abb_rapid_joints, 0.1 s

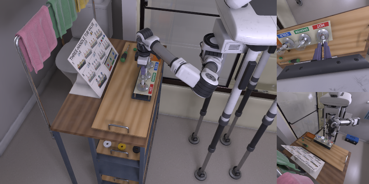R joints -75 104 69 120 67 100 143, 615 79 191, 0 0 -100, 21 98 0, 8. Torso joints 596. Camera 663 1103 1096, -2 -69 -72, -100 1 2
MoveAbsJ [-75.1,104.1,69.1,119.8,67.0,100.2,142.6], vmax, fine, tool0;
g_MoveTo 7.8;
Set_torso [595.8];

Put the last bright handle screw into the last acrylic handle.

MoveAbsJ [-75.1,103.7,69.7,120.2,67.6,99.8,142.4], vmax, fine, tool0;
g_MoveTo 5.7;
